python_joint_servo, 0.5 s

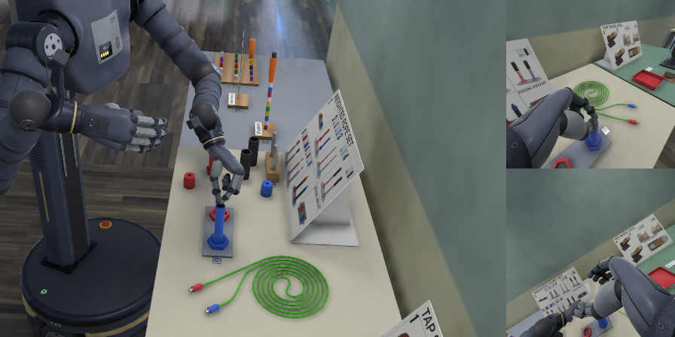R joints 10 49 40 113 -84 81 -131, 456 -378 452, 25 89 -39, 97 -25 5, 49, tips 15 15 124, 21 79 126, 4 79 125, -12 80 122, -27 82 110. L joints 50 -1 -68 81 17 -60 86, 556 -206 157, 2 -56 -83, -100 0 -3, 0, tips 16 -43 122, 22 -51 123, 6 -44 72, -10 -40 64, -21 -39 58. Torso joints 723. Base. Camera 930 -1209 1024, -23 78 -58, 93 34 9
right.servo_j([0.176, 0.857, 0.702, 1.968, -1.474, 1.409, -2.285])
right.gripper.move(0.049)
right.move_thumb(0.015, 0.015, 0.124)
right.move_index(0.021, 0.079, 0.126)
right.move_middle(0.004, 0.079, 0.125)
right.move_ring(-0.012, 0.080, 0.122)
right.move_little(-0.027, 0.082, 0.110)
left.servo_j([0.880, -0.019, -1.195, 1.421, 0.293, -1.046, 1.509])
left.gripper.move(0.000)
left.move_thumb(0.016, -0.043, 0.122)
left.move_index(0.022, -0.051, 0.123)
left.move_middle(0.006, -0.044, 0.072)
left.move_ring(-0.010, -0.040, 0.064)
left.move_little(-0.021, -0.039, 0.058)
torso.move(0.723)
base.move(0.000, 0.000, 0.000)

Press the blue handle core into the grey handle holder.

right.servo_j([0.177, 0.858, 0.698, 1.964, -1.475, 1.407, -2.287])
right.gripper.move(0.050)
right.move_thumb(0.015, 0.014, 0.124)
right.move_index(0.021, 0.079, 0.125)
left.servo_j([0.863, -0.022, -1.201, 1.397, 0.278, -1.019, 1.509])
left.move_thumb(0.015, -0.035, 0.124)
left.move_index(0.016, -0.058, 0.125)
left.move_middle(0.006, -0.043, 0.074)
left.move_ring(-0.010, -0.040, 0.066)
left.move_little(-0.021, -0.039, 0.059)
base.move(0.000, 0.000, 0.001)
